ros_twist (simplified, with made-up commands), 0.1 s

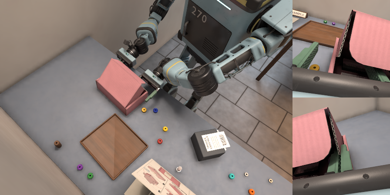R 481 -195 92, 98 12 -17, 12 -99 -3, 2. L 452 6 93, 97 16 -17, 17 -99 2, 96. Base. Camera 818 424 976, -37 -37 -86, -79 60 8

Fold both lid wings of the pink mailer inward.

right_twist: {linear: {x: 0.000, y: 0.000, z: 0.000}, angular: {x: 0.00, y: 0.00, z: 0.00}}
right_gripper: {position: 0.000}
left_twist: {linear: {x: -0.086, y: -0.012, z: 0.011}, angular: {x: 0.00, y: 0.00, z: 0.00}}
left_gripper: {position: 0.096}
cmd_vel: {linear: {x: 0.000, y: 0.000}, angular: {z: 0.00}}
